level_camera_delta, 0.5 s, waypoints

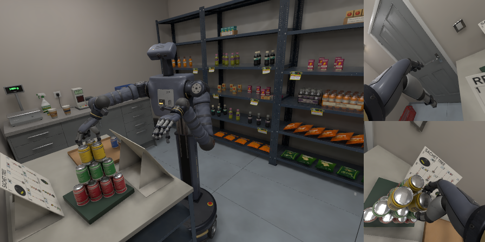R -501 410 893, 0 100 0, -84 0 -55, 57, tips 15 10 124, 23 83 125, 6 83 125, -10 41 62, -21 40 56. L -124 367 792, -26 82 -51, 37 57 73, 96, tips 15 12 123, 21 -106 124, 4 -106 125, -13 -107 122, -28 -104 102. Base. Camera 694, -3 34 94, 100 9 0

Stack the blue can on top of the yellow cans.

R497447512500500500505t500498500i501502500m500503500r500500503l500500503 L499500500501500499500 B500500500
